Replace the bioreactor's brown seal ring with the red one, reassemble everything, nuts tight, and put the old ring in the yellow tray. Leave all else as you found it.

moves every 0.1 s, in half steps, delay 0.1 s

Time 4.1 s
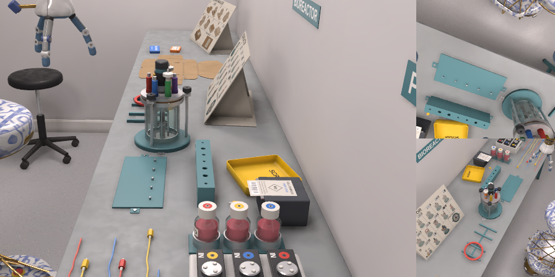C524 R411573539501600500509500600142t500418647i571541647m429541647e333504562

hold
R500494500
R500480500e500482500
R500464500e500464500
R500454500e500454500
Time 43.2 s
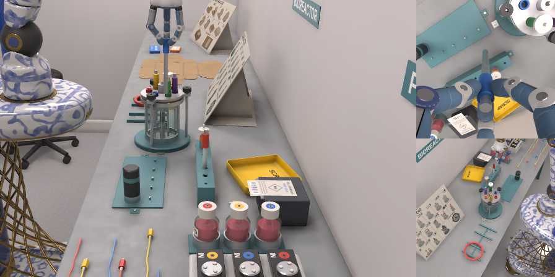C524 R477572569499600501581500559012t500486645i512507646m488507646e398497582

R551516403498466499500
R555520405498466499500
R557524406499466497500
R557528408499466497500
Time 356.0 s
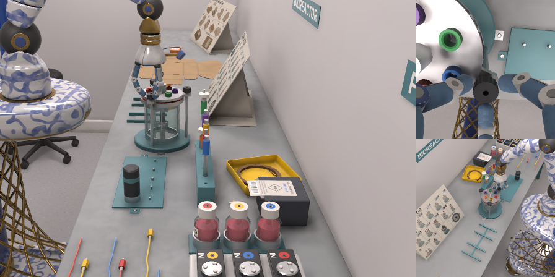C524 R462616594500600500480500402031t500477646i520512647m480512647e401498593

R498500499502386501500
R500500500500388500500
R500500500500388500500
R500500500501388503500
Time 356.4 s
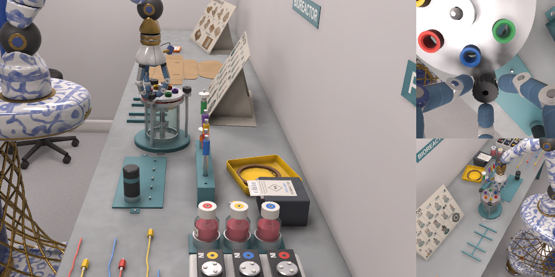C524 R462616594500600500559500420031t500477646i520512647m480512647e402498590

R500500500501388503500
R500500500502386501500
R500498500500386500500
R501498498500388500500
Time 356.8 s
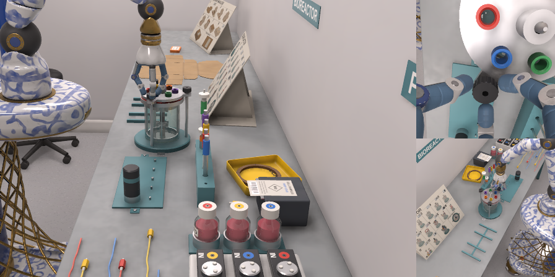C524 R462616594500600500599500490031t500477646i520512647m480512647e402498587

R500500500502388501500
R500500500502386501500
R498500499500386500500
R498500499500388500500
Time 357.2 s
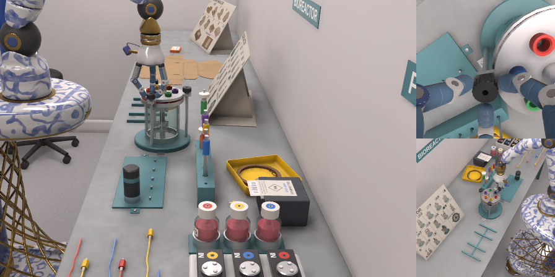C524 R462616594500600499574500567031t500477646i520512647m480512647e402498584

R500500500502388501500
R500500500502388501500
R500500500500388500500
R500500500500388500500
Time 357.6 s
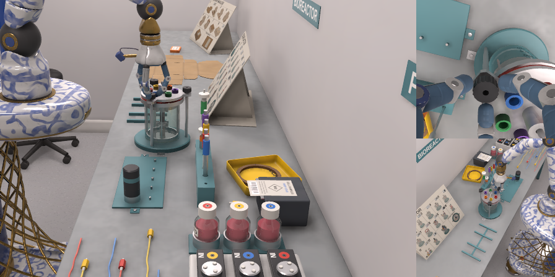C524 R462616593500600500501500600031t500477646i520512647m480512647e402499581

R500500500500386500500
R500498500500386500500
R500498500500386500500
R501500498500388500500
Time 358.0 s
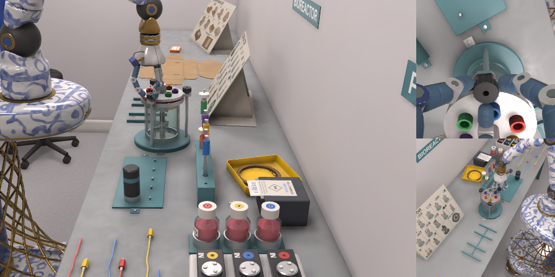C524 R461616593501600500426501568031t500477646i520512647m480512647e402499577

R501500498502392501500
R500500500502406501500
R500500500500426500500
R500500500500458500500
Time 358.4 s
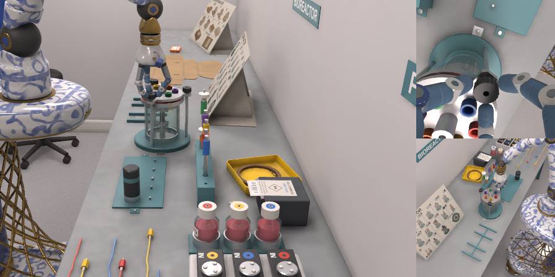C524 R462616593500600501400500501031t500477646i520512647m480512647e403500573

hold
hold
hold
R497502501t500505500i495497500m504497500
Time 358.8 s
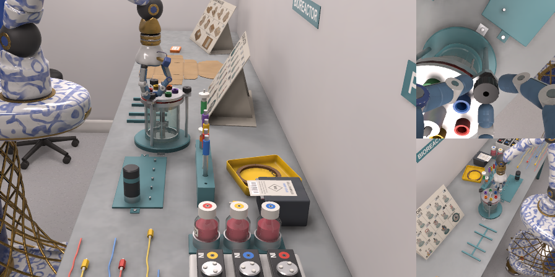C524 R462616593500600500401500489031t500477646i520512647m480512647e403500572

R497506501
R500506500i495497500m505497500
R500506500t500499500m505497500
Rt500504498i494496497m506496497
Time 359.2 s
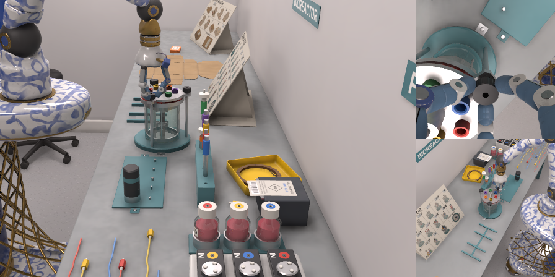C524 R461617593500600501401500489024t500480647i517510647m483510647e404500572

R500504500500504500500t500510496i487493493m512493493
R502502501500528500500t500514494i483491490m516491490
R502500501500556500500
R500500500498586499500
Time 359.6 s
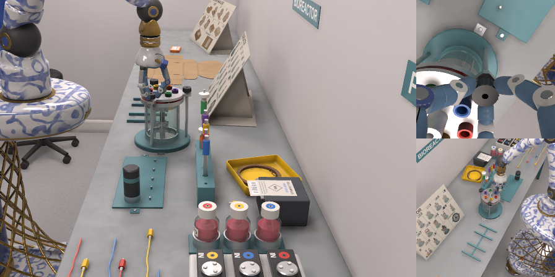C524 R461617593500600501400500509021t500481646i516509646m485509646e404500573

R500500500498610499500
R500500500500620500500m515490491
R500500500500622500500
R500500500498620499500
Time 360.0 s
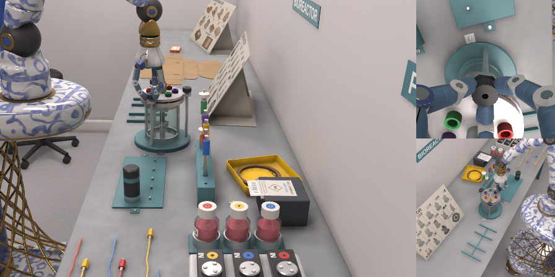C524 R461617594500600500441500580021t500481646i516509646m484509646e403499578

R500500500498620499500
R500500500500622500500
R500500500500622500500
R500500500500622500500
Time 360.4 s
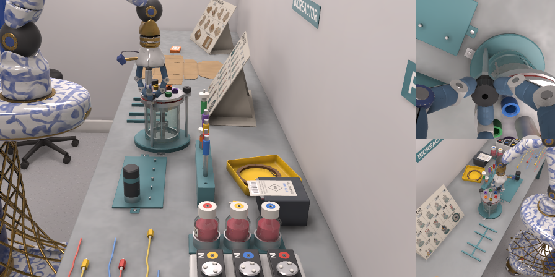C524 R461617594500600500525500597021t500481646i516509646m484509646e403499583

R500500500500622500500
R500500500500622500500
R498500499498620499500
R498500499498620499500
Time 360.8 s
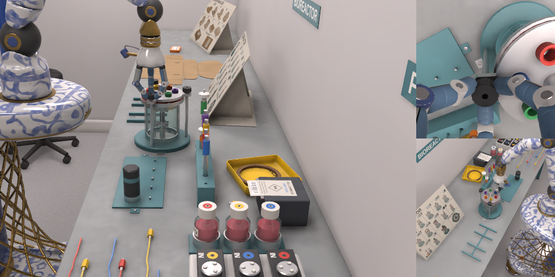C524 R462617594500600500591500541021t500481646i516509646m484509646e403499586

R498500499500622500500
R500500500500622500500
R500500500500622500500
R497500501500622500500
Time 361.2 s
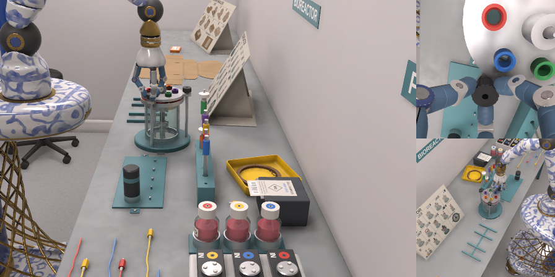C524 R462617594500600500589500455021t500481646i515509646m484509646e403499590

R497500501498622499500
R499500502498620499500
R499500502500620500500
R500500500500620500500
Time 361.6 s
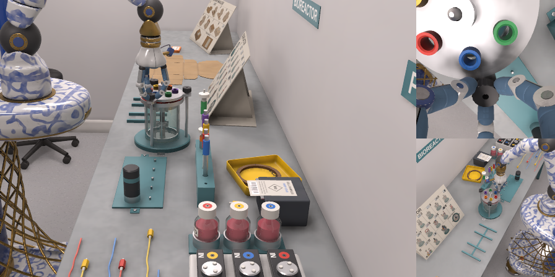C524 R462617594500600500522500402021t500482646i516509646m484509646e403499593

R499500502498622499500
R499500502498622499500
R499500502500622500500
R499500502500622500500
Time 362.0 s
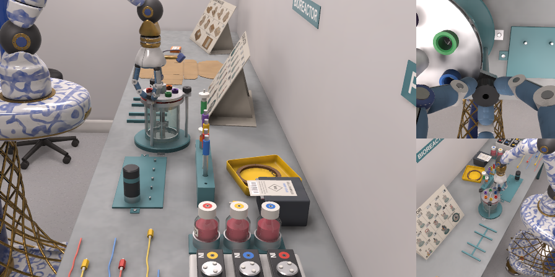C524 R462618594500600501437501422021t500482646i516509646m484509646e402499597

R499500502498618499500
R499500502498600499500
R499500502500576500500
R500500500500542500500
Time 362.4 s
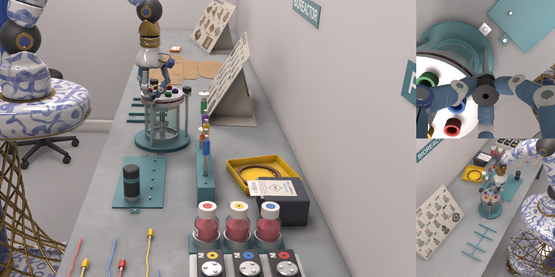C524 R461618594501600501401501484021t500481646i516509646m485509646e402500601

hold
Ri484490491m514489492
hold
Rt500509496i488493494m511492494
Rt500503499i496498498m504497498
R500498500t500499500i500501500m500501500
Rt500499500i501501500m499501500
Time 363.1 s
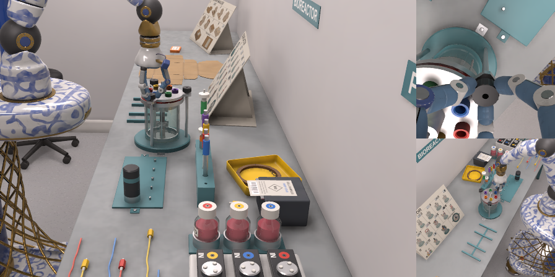C524 R461617594501600500401501490024t500480646i517510647m483510646e402500601

Rt500498500i501501500m499501500
Rt500498500i502501500m498501500
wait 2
R500500500500496500500t500499500i501501500m498501500
R500498500500478500500i501501500
R500494500500454500500t500499500
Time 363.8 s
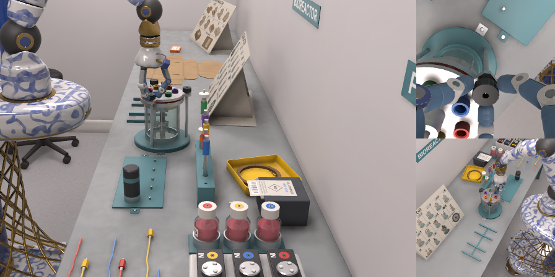C524 R461617594501600500401501487029t500477646i520511647m481512646e402500601

R500492500502420501500
R500494500501394503500
R500496500500382500500
R500498500500380500500
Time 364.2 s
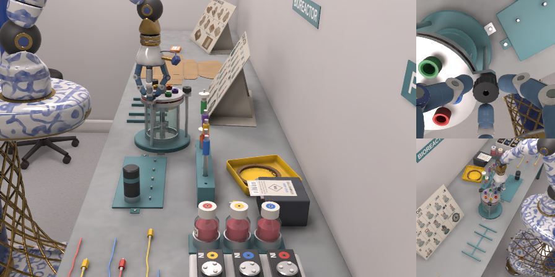C524 R462616594500600500427500431031t500477646i520512647m480512646e401499597

R500500500502378501500
R500500500502378501500
R500500500502378501500
R498500499502378501500
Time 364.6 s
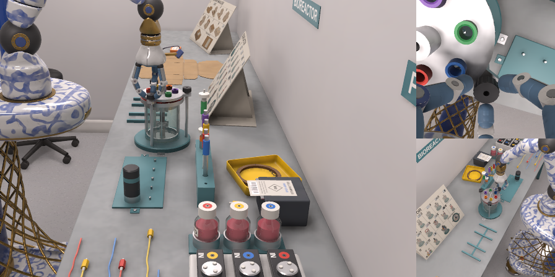C524 R462616594500600500509500400031t500477646i520512647m480512646e402499593

R500500500502380501500
R500500500500378500500
R500500500500378500500
R500500500502378501500
